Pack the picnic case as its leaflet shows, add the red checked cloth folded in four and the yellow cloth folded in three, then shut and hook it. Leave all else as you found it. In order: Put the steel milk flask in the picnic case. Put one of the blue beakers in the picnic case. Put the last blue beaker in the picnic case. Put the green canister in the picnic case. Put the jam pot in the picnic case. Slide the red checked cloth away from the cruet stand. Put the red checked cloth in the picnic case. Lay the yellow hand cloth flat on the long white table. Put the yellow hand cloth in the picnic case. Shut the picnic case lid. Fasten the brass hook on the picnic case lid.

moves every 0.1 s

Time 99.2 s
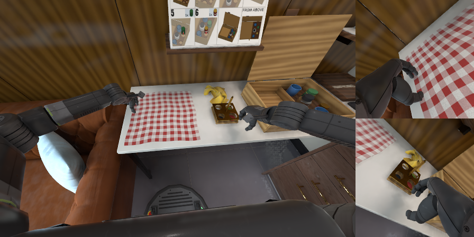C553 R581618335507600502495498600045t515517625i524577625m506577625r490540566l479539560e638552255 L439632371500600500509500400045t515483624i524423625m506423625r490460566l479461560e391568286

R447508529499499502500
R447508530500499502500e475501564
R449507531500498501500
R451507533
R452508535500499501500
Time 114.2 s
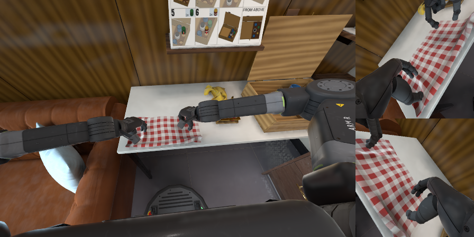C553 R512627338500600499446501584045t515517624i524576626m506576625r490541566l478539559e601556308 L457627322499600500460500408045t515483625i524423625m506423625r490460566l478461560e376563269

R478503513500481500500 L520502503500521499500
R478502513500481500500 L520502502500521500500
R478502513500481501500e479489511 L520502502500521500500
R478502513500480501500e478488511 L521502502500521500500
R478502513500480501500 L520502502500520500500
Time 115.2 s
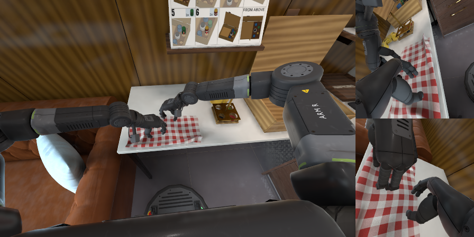C553 R490630351501600500406501535045t515517624i524576626m506576625r490541566l478539559e579552318 L477631325500600499410500456045t515483625i524423625m506423625r490460566l478461560e388559284

R478502513500481501500 L520502502501521500500e517497517
R479502512501481500500 L519502502500520500500
R483501510501484500500 L516501502500516500500
R487501506501488500500 L512501501500512500500
R493500503500493501500 L507500500500507500500
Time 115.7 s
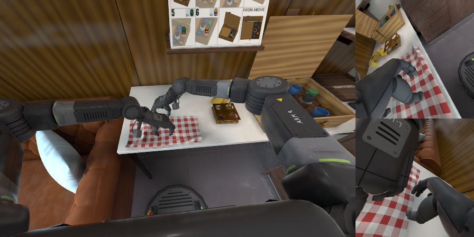C553 R480632357500600500400501507045t515517624i524576626m506576625r490541566l478539559e568562319 L485632326500600500401500484045t515483625i524423625m506423625r490460566l478461560e396560291

L504499499500504500500
R500499500
hold
hold
R501502499 L500503497
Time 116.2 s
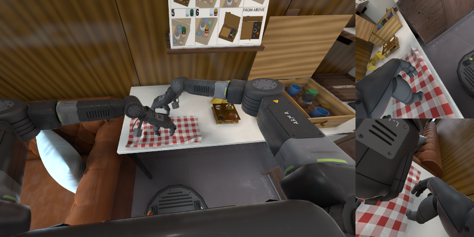C553 R479632357500600499400500504045t515517624i524576626m506576625r490541566l478539559e567564319 L486632327500600500401500487045t515483625i524423625m506423625r490460566l478461560e396560292

R501506498 L500507496
R501512498e497504500 L501513493
R500515498e496506499 L501516493
R501516498501501500500 L501517493
R500515497 L500515495
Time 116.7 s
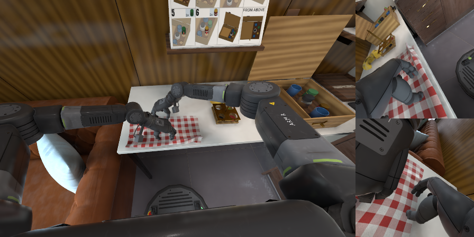C553 R480639357500600500400500505045t515517624i524576626m506576625r490541566l478539559e566566318 L486639324500600500401500487045t515483625i524423625m506423625r490460566l478461560e397563292

R500511498 L500511497
R500506499 L500506498
R501501500
Rm500501500
R501500499
L501501499
hold
R501501499
L500501499
R501502499i500501500 Lt501500500
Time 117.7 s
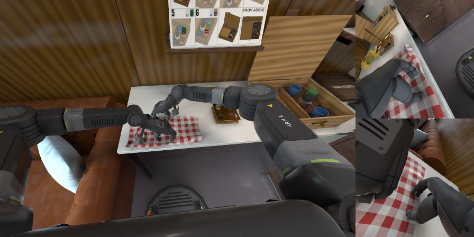C553 R479641357500600500400500506045t515517624i524577626m506577625r490541566l478539559e565568318 L486641324500600500401500487045t515483624i524424625m506423625r490460566l478461560e397565292

L500502499
Rt500505500i500495500m500496500 Lt500494500i500504500m500504500
Lt500495500
Ri500494500m500496500 Lt500495500i500505500m500505500
R501503499t500505500i500494500m500496501 Lt500495500i500504500m500504500
Ri500494500m500496501 L500503499500501500500i500504500m500504500
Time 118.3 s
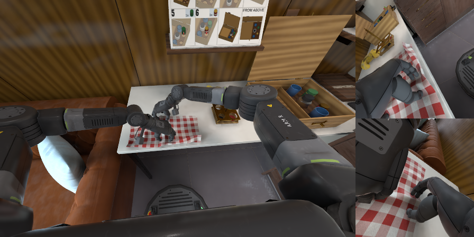C553 R479641357500600500400500506035t515521625i524570626m506571625r490541566l478539559e565568318 L486641324500600500401500487035t515479625i524429625m506429625r490460566l478461560e397565292

R501502499t500505500i500494500m500495500 Lt500495500i500504500m500504500
Rt500505500i500493500m500495500 L500502498t500494499i500504500m500504500
R501503499t500505500i500493500m500495500 Li500505500m500504500
Rt500505499i500493499m500495500 Lt500494500i500505500m500504500
Rt500506499i500493499m500495500 Li500505500m500504500
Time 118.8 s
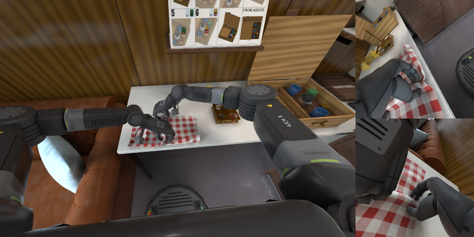C553 R479641357500600500400500506021t516526624i524561625m507563625r490541566l478539559e565568318 L486641324500600500401500488024t514473624i524434625m506435625r490460566l478461560e397566292

R501502499t499505500i500494500m500495500 Lt501496500i500505500m500504500
Ri500495500m500496500 Lt501495500i500505500m500504500
Rt499504500i500494500m500496500 Lt501495500i500505500m500504500
Rt499507499i499493499m500495500 Lt500495500i500505500m500504500
Rt499503499i499493499m500495500 Lt500495500i500505500m500505500
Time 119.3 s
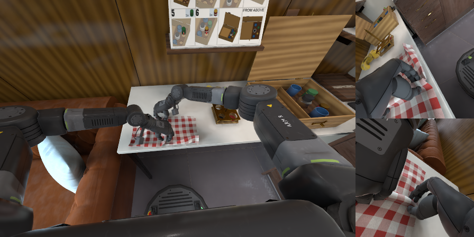C553 R479641357500600500400500506012t515529625i525555626m507556625r490541566l478539559e565568318 L486641324500600500401500488012t515468625i524441625m506441625r490460566l478461560e397565292

Ri499498499m500495500 Lt500494500i500505500m500505500
Rm500495500 Lt501494500i500505500m500505500
R502503499m500494500 Lt501493500i500506500m500505500
Rm500494500 Lt501498499i500506499m500505499
Rm500499500 Li499507499m500506500
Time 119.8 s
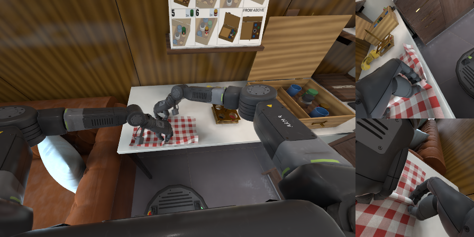C553 R479641357499600500400499505009t514528625i524555626m507549626r490541566l478539559e565568318 L486641324500600500401500488004t514466625i524448626m506447626r490460566l478461560e397565292

Rt502518495i498492497m499494496r500500499l501500499 Li499506499m500506500
Rt504532488i497485494m498488492r500500497l501500497 Lm500506500
Rt505540482i495480491m498483489 Lt501488497i498504498m500504497l501500499
Rt505535483m498484490r500500497 Lt503471490i497510495m499510493r500500498l501500498
Rm498483490r500500497l501500498 Lt505458481i495516492m498515489r500500497l501500497
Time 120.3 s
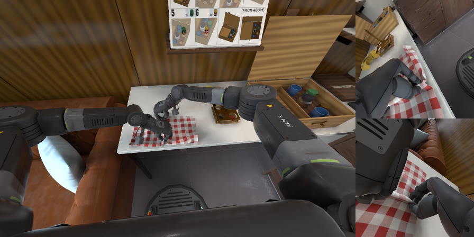C553 R479641357500600500400500505000t514535623i525551625m506549624r490541562l479539556e565568318 L486641324500600500401500488000t514467625i524454624m508451624r490460565l479461558e397565292

Rt506535482m498482489l501501498 Lt507456478i494517491m497517489
Rt506536482i493482491r500500497l500501498 Lr500500497l501500497
Rm497481489l500500498 Lr500500497
Rm497481489r500501497l500500498 Ll500500498
Ri493481491l500501498 Lt507458478r500500497l500500498
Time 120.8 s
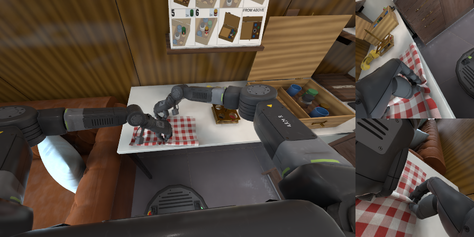C553 R479641357500600500400499506000t514535623i525551625m507549625r490541558l479540553e565568318 L486641324500600500401500488000t513466625i524453625m506451625r491460561l479461555e397565292

Rr500501498 Ll500500498
Rt506537482m497481489r500501498l500501499 Lr500499497l500499498
Ri493481491l500501499 Ll500499498
R502502499m497480488r499501499 L500501498
R502498499t506538481i493480491r499501499 L499497498r499499499l500499499
R503491499 L498490499l500499499
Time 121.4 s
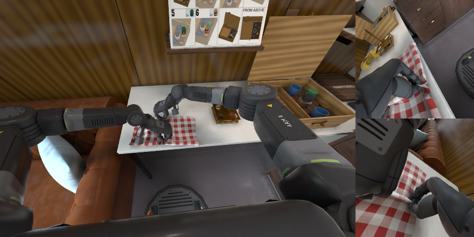C553 R479641357500600500400500505000t514534624i525550626m506549625r490542556l478542551e565568318 L486641324500600500401500488000t513465625i524452625m506451625r490459557l479459552e397565292

R504480499 L497479499r499499499
R505468499t506540480i493480490 L497468498r500499499
R505459498 L497460497r500498499
R504454499e508473502 L498455498e492476498
R502450499e506470502 L499451498e494473498
